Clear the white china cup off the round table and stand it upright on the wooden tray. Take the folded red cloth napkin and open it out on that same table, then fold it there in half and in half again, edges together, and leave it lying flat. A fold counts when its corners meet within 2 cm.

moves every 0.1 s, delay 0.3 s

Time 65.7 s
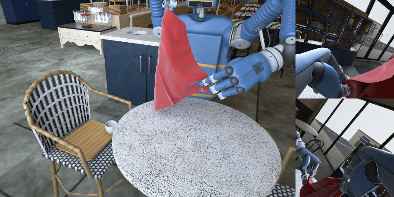C529 R521519465497591459526461412000t527565697i531588699m511572601r481569590e507472630 L558581430433562541555504583000t527442699i535421699m511428601r482431590e667501519

R483512494493485504500 L515457476486496492500
R483514493493485504500 L514458476486497492500
R484515492493485504500 L513458477486497492500
R485516491493485503500 L512457479486497492500
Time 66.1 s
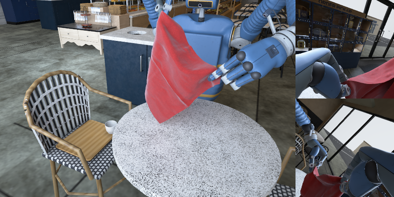C529 R516522463500588452542457420000t527565697i531588699m511572601r481569590e489478629 L564570422438572532554510583000t527442699i535421699m511428601r482431590e664498522

R487517491493485503500 L510458481487497492500
R488517491493486503500 L509459483487497493500
R489517490494486503500 L507461485487497493500
R491518490494487503500 L506464487487497493500
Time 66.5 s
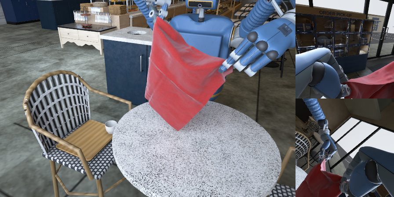C529 R511527460503584446557454432000t527565697i531588699m511572601r481569590e473489624 L569558413444581518553518583000t527442699i535421699m511428601r482431590e660493526

R493518490494487503500 L504466489487497493500
R494518491494488503500 L503469491488497493500
R495516491494489503500 L502473492489497494500
R496515492495489503500 L501477494489497494500e483497505
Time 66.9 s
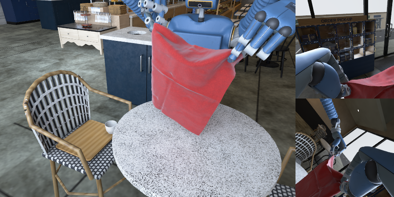C529 R508533456508581441569453444000t527565697i531588699m511572601r481569590e463502618 L571546407450587505552525581000t527442699i535421699m511428601r482431590e657490530

R498513493495490503500 L501482496490498495500e484497505
R498511495496491502500 L500485498490498495500e485497505
R498507498496492502500 L500489499491498495500e488498504
R498504499497494501500 L499493501493498496500
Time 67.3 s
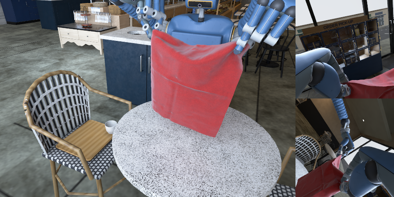C529 R507538452512577438577453457000t527565697i531588699m511572601r481569590e458513611 L572539403456590493552531580000t527442699i535421699m511428601r482431590e654486534

L499495502
hold
hold
Rt502515495i501485495m500500499
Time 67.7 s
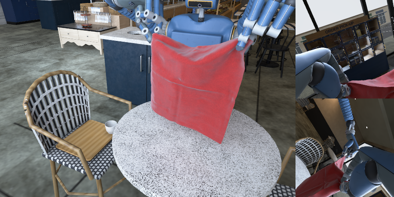C529 R507541451516575436581453465000t527565697i531588699m511572601r481569590e456520607 L573536401461591484552536578000t526442699i535421699m511428601r482431590e651483539

Rt501509497i500492497r500501499
Rt501508498i500492498
hold
R500498502
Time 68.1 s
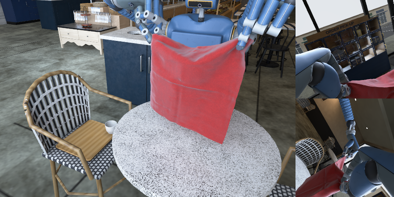C529 R507541450517575436581453466000t526565697i531588699m511572601r481569590e456521606 L573536401461591483552537577000t526442699i535421699m511428601r482431590e651483540

Rt502510497m500500501r500499501
hold
hold
hold
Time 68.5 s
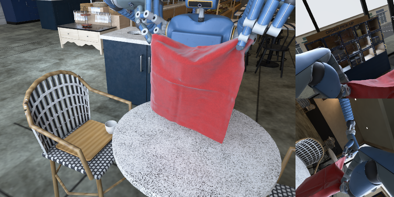C529 R507541450517575436581453466000t525564698i530587700m511572600r481570589e456520606 L573536401461591483552537577000t526442699i535421699m511428601r482431590e651483540

hold
hold
hold
hold
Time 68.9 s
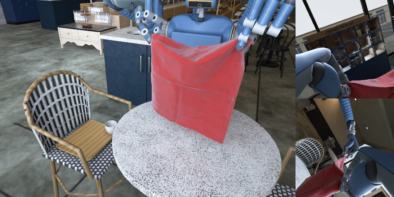C529 R507541450517575436581453466000t525564698i530587700m511572601r481569590e456520606 L573536401461591483552537577000t526442699i535421699m511428601r482431590e651483540

hold
hold
hold
hold
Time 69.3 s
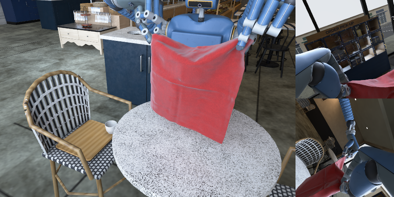C529 R507541450517575436581453466000t525564698i530587700m511572601r481569590e456520606 L573536401461591483552537577000t526442699i535421699m511428601r482431590e651483540

hold
Le500508489
Le508509487
Le516511485
Le519512483
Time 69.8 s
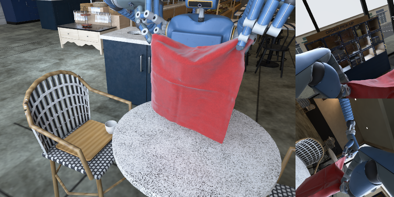C529 R507541450517575436581453466000t525564698i530587700m511572601r481569590e456520606 L573536401461591483552537577000t526442699i535421699m511428601r482431590e651483540

Le520513482
Le520513482
Le519514482
Le518515482
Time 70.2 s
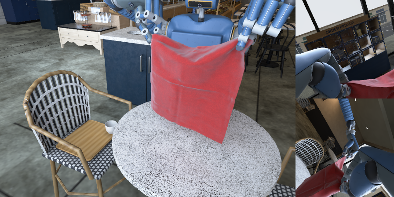C529 R507541450517575436581453466000t525564698i530587700m511572601r481569590e456521606 L573536401462591483552536578000t526442699i535421699m511428601r482431590e656483538

Le517515482
Le516516481
Le515517481
Le514518481
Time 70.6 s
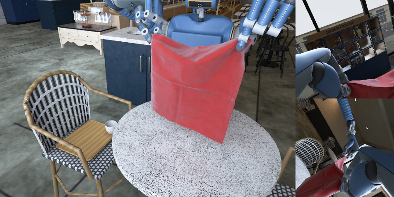C529 R507541450517575436581453466000t525564698i530587700m511572601r481569590e456521606 L573536401462591483552536578000t526442699i535421699m511428601r482431590e663485535

Le514518481
Le513519481
Le513520480
Le512521480
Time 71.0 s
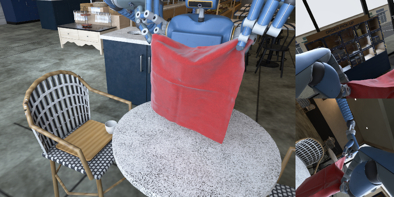C529 R507541450517575436581453466000t525564698i530587700m511572601r481569590e456521606 L573536401462591483552536578000t526442699i535421699m511428601r482431590e670488532

Le511521480
Le510522480
L499498502e510523480
Le509524479
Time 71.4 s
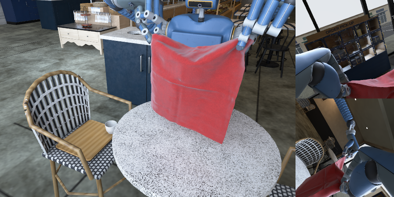C529 R507541450517575436581453466000t525564698i530587700m511572601r481569590e456521606 L573536401462591483552536578000t526442699i535421699m511428601r482431590e676492529

Le508525479
Le507525479
Le507526479
Le506527479
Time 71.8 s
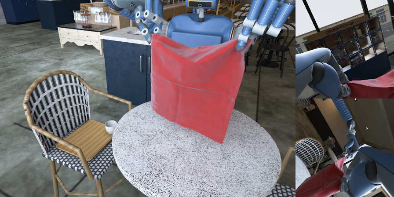C529 R507541450517575436581453466000t525564698i530587700m511572601r481569590e456521606 L573536401462591483552536578000t526442699i535421699m511428601r482431590e681497525

Le505528479
Le503528479
Le502529479
Le501529479
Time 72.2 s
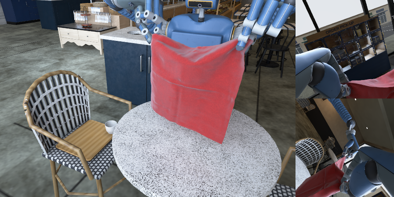C529 R507541450516575436581453466000t525564698i530587700m511572601r481569590e456520607 L573536401462591483552536578000t526442699i535421699m511428601r482431590e685503521

R499498502499500501500 L500499501e500529480
R498500499495500504500 L498500498498500502500e499525483
R495503495491500508500 L495503493496499503500
R489508487487500510500 L488506485495499504500
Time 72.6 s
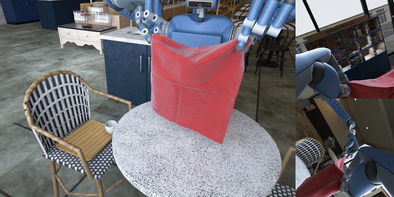C529 R507541450516575436581453466000t525564698i530587700m511572601r481569590e456521607 L573536401462591483552536577000t526442699i535421699m511428601r482431590e689510516

R481512479486501511500t502512497i501490497 L482510477494499504500
R474516471485501511500 L476514467494499505500
R468520464485501512500t502514496i502488496 L472517461494499505500
R467521460485501512500t503517494i503485494 L469519456493498505500
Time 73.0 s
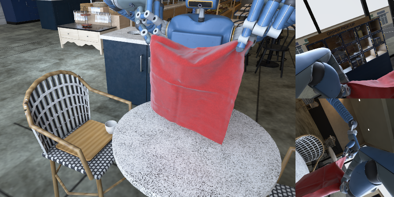C529 R505542448511571431584456469000t525564698i530587700m511572601r481569590e455521607 L571537399460589480550540577000t526442699i535421699m511428601r482431590e690516513

R467522461485502512500t503519493i503482493 L469520456493498505500e452533475
R473526469485502512500t503521492i503480492 L474524465493497506500
R481530481485502511500t504523492i504478492 L483528478493497506500
R498531502492501507500 L500530501494499504500
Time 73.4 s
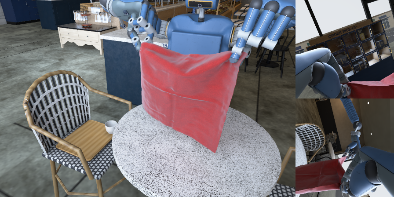C529 R496547437502560420590463475000t525564698i530588700m511572601r481569590e454529602 L563542387456586475548546575000t526442699i535421699m511428601r482431590e680521508

R514529523499500503500 L515529522
R525527537505499499500 L526529538497502501500
R530528543508498498500 L531529545499503500500e549498513
R529531543510497497500i502478491 L531532546e545501513
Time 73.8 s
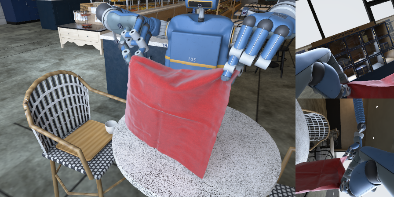C529 R489556428495548413593471478000t526564698i531587700m511572601r481569590e452539599 L556551377453583469544552573000t526442699i535421699m511428601r482431590e675527503

R528533541511497497500 L529535544501504498500e541503513
R527534540512497496500t503524491 L529536543502504497500e537503513
R527533540512497496500 L528536544502504497500e535503514
R527533539512497497500 L528536545502503497500e532502514
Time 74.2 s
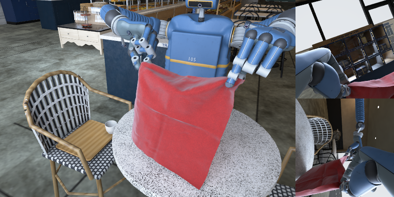C529 R497565440496553415593471477000t526564698i531587700m511572601r481569590e446537607 L565560388451580467544556570000t526442699i535421699m511428601r482431590e692523509

R526533538511497497500 L528538545502503497500
R526535537511497497500 L527539544502503497500
R525536536511498497500 L527541543502503498500
R525536536511498497500 L526543544502503498500
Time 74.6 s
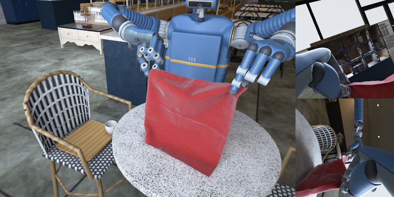C529 R506577452500562422592470476000t525564698i530587700m511572601r481569590e444533613 L575572401451581469548555568000t526442699i535421699m511428601r482431590e705520516

R525535535511497497500 L526545545502504498500
R525535536512496498500 L525544545
R524534535512496500500 L524543544501505498500
R525536535512495501500 L525543543
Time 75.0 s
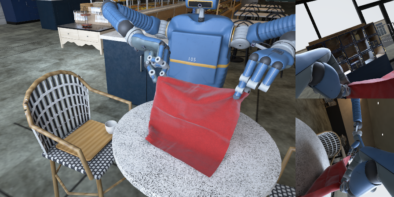C529 R515589463504570429592470475000t525564698i530587700m511572601r481569590e443531616 L585584412452582470550554568000t526442699i535421699m511428601r482431590e720530520

R526536534512495502500 L525542542501505499500
R525537535512494503500 L526542541502504499500
R525536534512494503500 L526542541502504498500
R525536534512494503500 L526542541502504498500
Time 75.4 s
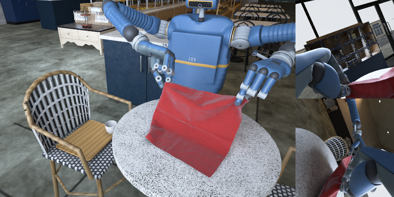C529 R523601475507578438593471475000t525564698i530587700m511572601r481569590e443530617 L594597425452583471553554566000t526442699i535421699m511428601r482431590e735544525

R525536534512495503500 L526542540502504498500
R525536535512495503500 L526542540501504498500
R526536535511495503500 L526541539501504498500
R524534532511494503500 L524538537501504498500
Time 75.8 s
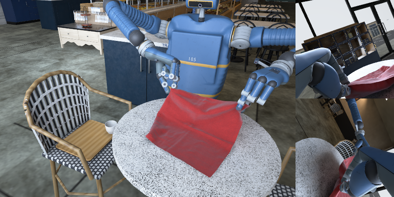C529 R532614486509585449595477478000t525564698i530587700m511572601r481569590e446527614 L602610438452583473556553564000t526442699i535421699m511428601r482431590e746557533

R523530530511494503500 L522534534502504498500
R519525525512494503500 L518528529
R517521522512495503500 L516524526502504498500
R515518519512495503500t503521492i503480492 L515520523501503498500
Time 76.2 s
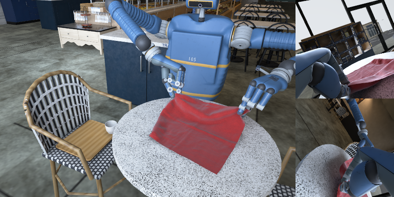C529 R540626497508591460597483480000t525564698i530587700m511572601r481569590e450525610 L611623450452584475559552562000t526442699i535421699m511428601r482431590e755570544

R514517518511495503500t503520493i503482493 L514519522501504498500
R513514516511494503500t503514496i502488496m500500499r500501499 L512515519
R511511514510495503500i502487496 L510512516501503498500
R507506509508496502500t503517495i503485495 L507507511
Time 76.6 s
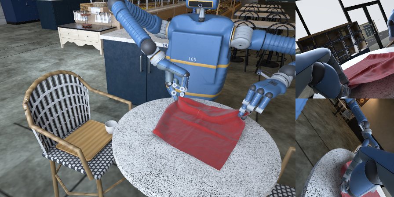C529 R546634505507596472598488484000t525564698i530587700m511572601r481569590e455524604 L617632458452585477561551560000t525442699i535421699m511428601r482431590e760582553

Rt503520493i503482493
Rt504522492i504479492m500500501r500499501
Rt504524491i504477491 L499499502500501500500
Rt503519494i503483494
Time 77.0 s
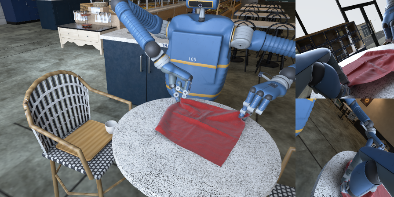C529 R550639509506599484599493489000t525564698i530587700m511572600r481570589e461524598 L621637463453585479564550559000t525442699i535421699m511428601r482431590e762589559

Rt502512496i501489496m500500499r500501499
Ri500490497 L500498501
hold
hold
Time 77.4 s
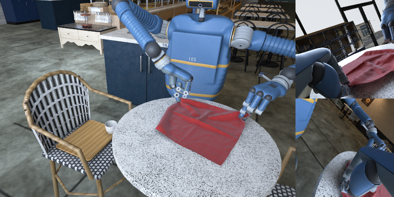C529 R550639510506599486599493490000t526565698i532587700m511572601r481569590e461525597 L621637464453586479565550558000t525442699i535421699m511428601r482431590e762589559

Rt503512496m500500501r500499501
hold
R499498501499501499500 L499497502
R498494501499502495500 L498492502502499499500
R495487502498503491500 L497486501504497498500
R492477502497504487500 L495475501505496497500
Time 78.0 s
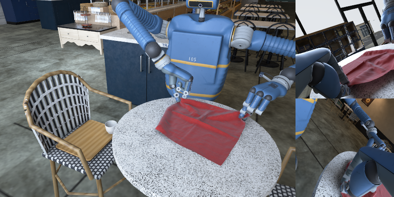C529 R550639510505599486599493490000t525563698i530587700m511572601r481569590e461524597 L621637464453586479565550558000t525442699i535421699m511428601r482431590e762589559

R489468502497505484500t503514496i502489496 L494465501505496496500
R487456502497505483500t503513497i502490497 L492452502505496496500
R486447502497505483500t503515496i502488496 L491442502505496497500
R485438502497505484500t503517495i502485495 L491434504506496497500
